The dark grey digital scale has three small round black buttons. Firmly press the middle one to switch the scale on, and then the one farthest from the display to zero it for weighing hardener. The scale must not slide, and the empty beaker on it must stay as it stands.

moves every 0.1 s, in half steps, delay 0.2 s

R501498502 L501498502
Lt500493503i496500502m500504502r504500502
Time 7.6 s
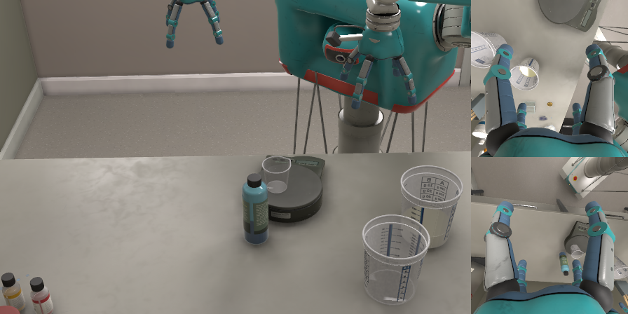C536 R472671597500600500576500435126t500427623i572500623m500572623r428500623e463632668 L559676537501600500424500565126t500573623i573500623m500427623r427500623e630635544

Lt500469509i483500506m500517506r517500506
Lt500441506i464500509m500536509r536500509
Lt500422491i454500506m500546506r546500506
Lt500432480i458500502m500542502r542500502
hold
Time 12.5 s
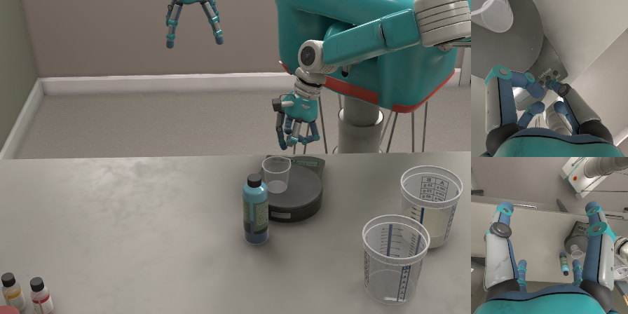C536 R472671597500600500576500435126t500427623i572500623m500572623r428500623e463632668 L519733573465592484406466505006t500500623i519500591m500481591r481500591e588646546

L500518500
L500516500e492506501
L501512502
L503508501
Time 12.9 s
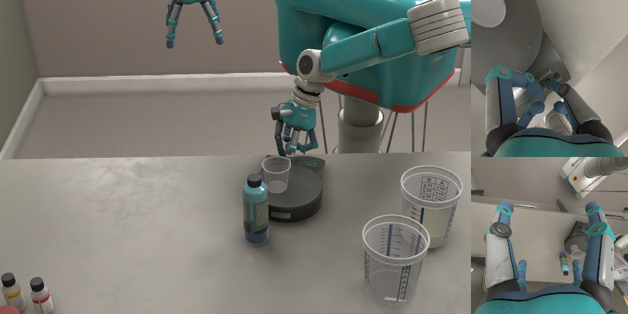C536 R472671597500600500576500435126t500427623i572500623m500572623r428500623e463632668 L518738573465592484406466505006t500500623i519500591m500481591r481500591e586649546

L503508501
hold
hold
L503494503t500502501
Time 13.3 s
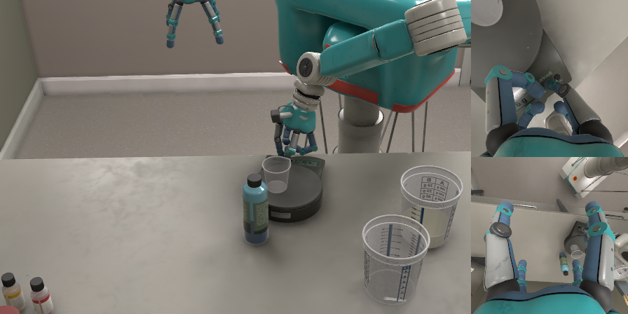C536 R472671597500600500576500435126t500427623i572500623m500572623r428500623e463632668 L518739573465592484406465505005t500499622i519500591m500481591r481500591e586649546

L503482503
L499476503
L493476503
L485486505t500499500
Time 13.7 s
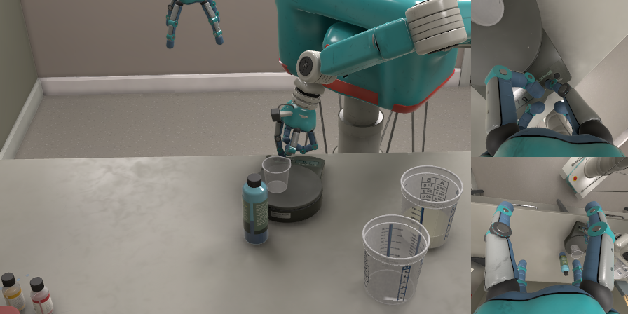C536 R472671597500600500576500435126t500427623i572500623m500572623r428500623e463632668 L518737574465592484406466505007t500501623i519500591m500481591r481500591e587647546

L479496507
L485508506
L493514503
L498516501
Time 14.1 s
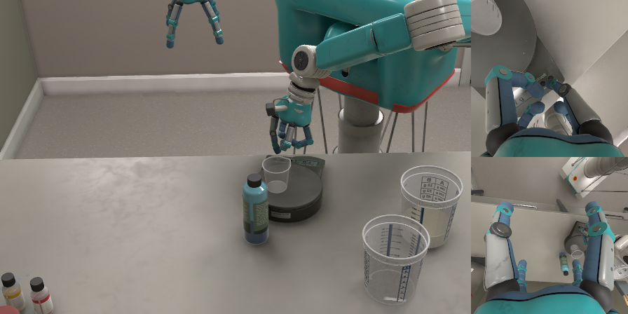C536 R472671597500600500576500435126t500427623i572500623m500572623r428500623e463632668 L514735574465592484406466505006t500500623i519500591m500481591r481500591e584648548

L500516500
L503514501
L503512501t500501500
hold
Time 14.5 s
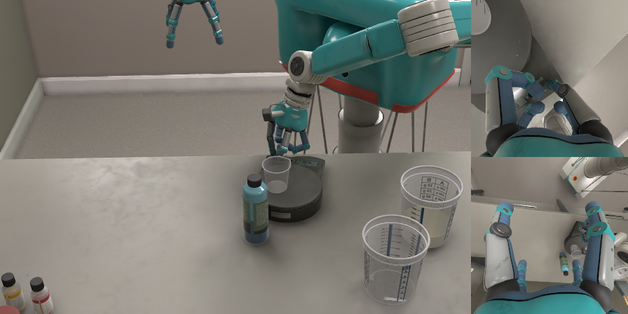C536 R472671597500600500576500435126t500427623i572500623m500572623r428500623e463632668 L514739574465592484406465505005t500499623i519500591m500481591r481500591e583650547

L504512500501500497500
hold
Lt500502501
L504508500
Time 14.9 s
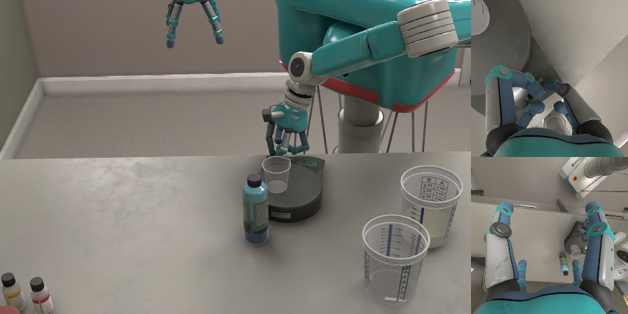C536 R472671597500600500576500435126t500427623i572500623m500572623r428500623e463632668 L514739574465592484406465505005t500499622i519500591m500481591r481500591e583650547

L504496500e500492504
L503480501t500501501
L503458501t500500501
L502436504
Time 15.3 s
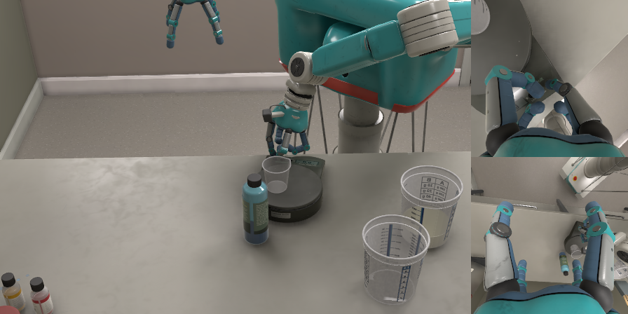C536 R472671597500600500576500435126t500427623i572500623m500572623r428500623e463632668 L514738574466593484406466505007t500501623i519500591m500481591r481500591e583649548

L502424504t500499500
L501418502
R501498502 L503428501
L503448501e517472510
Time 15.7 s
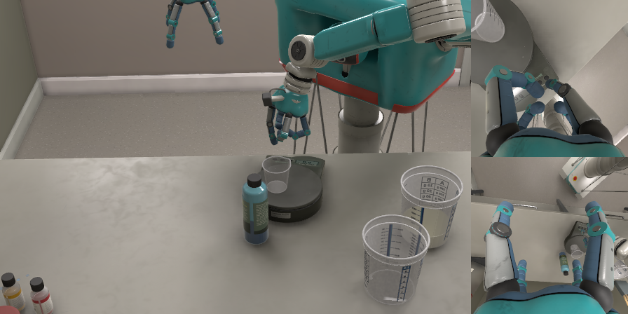C536 R472671597500600500576500435126t500427623i572500623m500572623r428500623e463632668 L514725575466593484406466505006t500500624i519500591m500481591r481500591e589641549

L501472502
L501488502
hold
hold
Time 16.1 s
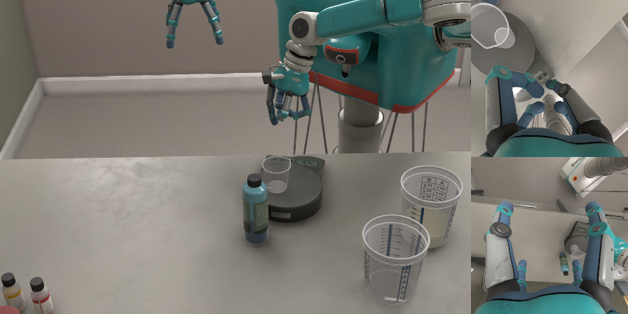C536 R472671597500600500576500435126t500427623i572500623m500572623r428500623e463632668 L514716575466593484406466505006t500500623i519500591m500481591r481500591e591637550

hold
hold
L501500502
hold
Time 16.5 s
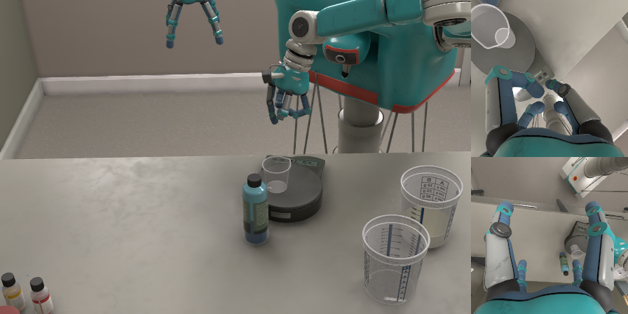C536 R472671597500600500576500435126t500427623i572500623m500572623r428500623e463632668 L514716575466593484406466505006t500500623i519500591m500481591r481500591e591637550

hold
hold
hold
hold
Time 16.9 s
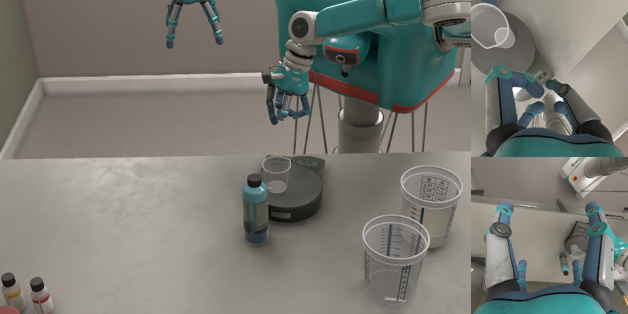C536 R472671597500600500576500435126t500427623i572500623m500572623r428500623e463632668 L514716575466593484406466505006t500500623i519500591m500481591r481500591e591637550

hold
hold
hold
hold
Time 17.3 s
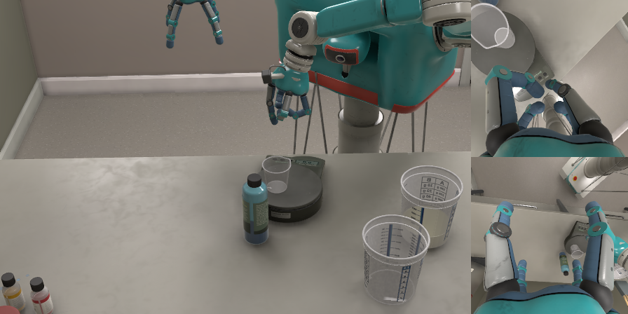C536 R472671597500600500576500435126t500427623i572500623m500572623r428500623e463632668 L514716575466593484406466505006t500500623i519500591m500481591r481500591e591637550

hold
hold
hold
hold
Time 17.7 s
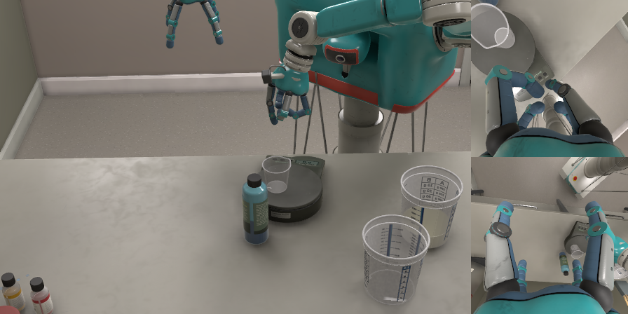C536 R472671597500600500576500435126t500427623i572500623m500572623r428500623e463632668 L514716575466593484406466505006t500500623i519500591m500481591r481500591e591637550

hold
hold
hold
hold
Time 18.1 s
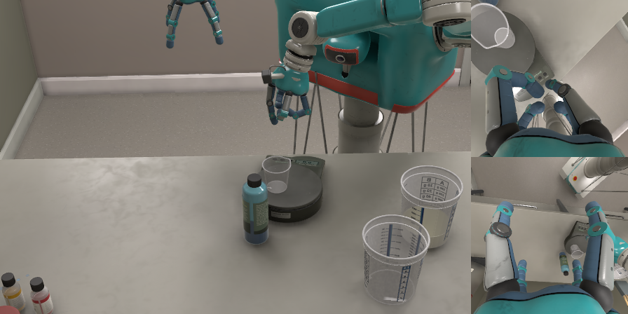C536 R472671597500600500576500435126t500427623i572500623m500572623r428500623e463632668 L514716575466593484406466505006t500500623i519500591m500481591r481500591e591637550

done
